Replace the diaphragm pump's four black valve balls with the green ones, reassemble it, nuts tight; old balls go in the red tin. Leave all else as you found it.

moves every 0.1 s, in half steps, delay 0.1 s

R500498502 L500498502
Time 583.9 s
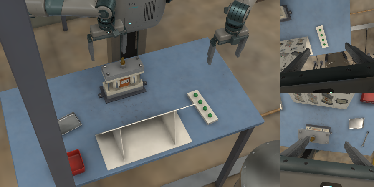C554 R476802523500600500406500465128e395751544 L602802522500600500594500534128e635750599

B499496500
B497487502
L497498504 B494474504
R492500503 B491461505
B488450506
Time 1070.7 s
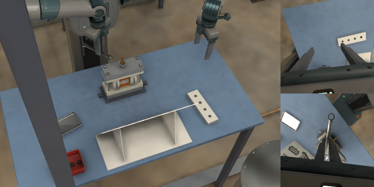C554 R467820545499600500551500586013e384740521 L586829558500600500536500407098e607785637

R611498597500550498500
R609500598500550498500e633450570
R607506596500548498500
R593530582498542498500
R574556565500534498500
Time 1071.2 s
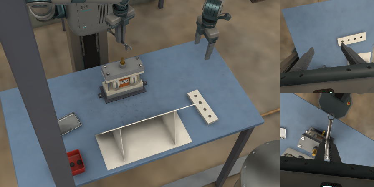C554 R490820564499600500577501563013e412729534 L586829558500600500536500407098e607785637

R545580539500522498500
R520588519
R503580507
R498560502
R496536501
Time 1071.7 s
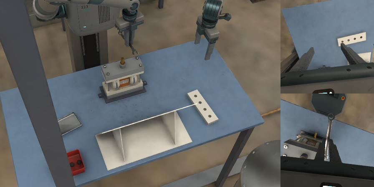C554 R498835571499600500585500553013e428730540 L586829558500600500536500407098e607785637

hold
hold
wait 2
R500498498
R503498496
R507498495
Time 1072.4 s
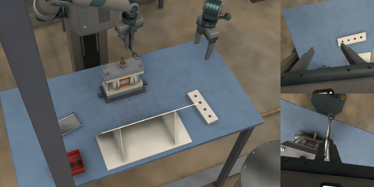C554 R498839571500600500585500553013e430731539 L586829558500600500536500407098e607785637

R509498493
R505498491
R501498490
R499498494
hold
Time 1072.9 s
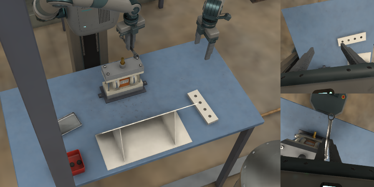C554 R499839569499600500585500553013e431732538 L586829558500600500536500407098e607785637

hold
hold
R499498494
R501498490
R502498488
R501498490498502498500
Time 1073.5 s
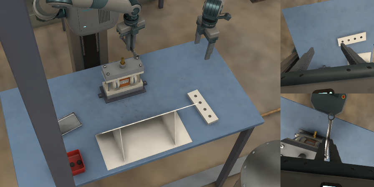C554 R500839569499600501585500553013e431732538 L586829558500600500536500407098e607785637

R506500499498514498500
R513498508500530500500
R519498511500542500500
R523496511500548500500
R525498510500548498500
